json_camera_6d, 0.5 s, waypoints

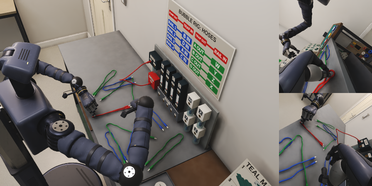R -7 116 1268, 13 66 74, -43 -64 64, 12, tips 18 28 106, 17 66 108, 7 44 74, -10 40 66, -21 39 59. L -272 128 1464, 46 79 40, -30 -28 91, 0, tips 15 -40 126, 16 -56 127, 6 -45 63, -10 -43 56, -22 -42 51. Base. Camera 1157, 0 -71 -71
{"right": {"position": [-0.007, 0.116, 1.268], "rotation": [-0.895, 0.399, -0.201, -0.429, -0.639, 0.638], "gripper": 0.012, "thumb": [0.018, 0.028, 0.106], "index": [0.017, 0.066, 0.108], "middle": [0.007, 0.044, 0.074], "ring": [-0.010, 0.040, 0.066], "little": [-0.021, 0.039, 0.059]}, "left": {"position": [-0.272, 0.128, 1.464], "rotation": [-0.833, 0.543, -0.107, -0.301, -0.282, 0.911], "gripper": 0.000, "thumb": [0.015, -0.040, 0.126], "index": [0.016, -0.056, 0.127], "middle": [0.006, -0.045, 0.063], "ring": [-0.010, -0.043, 0.056], "little": [-0.022, -0.042, 0.051]}, "base": [0.000, 0.000, 0.000]}

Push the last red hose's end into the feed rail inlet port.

{"right": {"position": [-0.007, 0.115, 1.269], "rotation": [-0.895, 0.399, -0.202, -0.429, -0.639, 0.639], "gripper": 0.012, "thumb": [0.018, 0.028, 0.106], "index": [0.017, 0.066, 0.108], "middle": [0.007, 0.044, 0.074], "ring": [-0.010, 0.040, 0.066], "little": [-0.022, 0.039, 0.060]}, "left": {"position": [-0.272, 0.130, 1.469], "rotation": [-0.835, 0.540, -0.105, -0.302, -0.290, 0.908], "gripper": 0.000, "thumb": [0.018, -0.069, 0.114], "index": [0.022, -0.026, 0.113], "middle": [0.006, -0.045, 0.063], "ring": [-0.010, -0.043, 0.055], "little": [-0.022, -0.042, 0.051]}, "base": [0.000, 0.000, 0.000]}
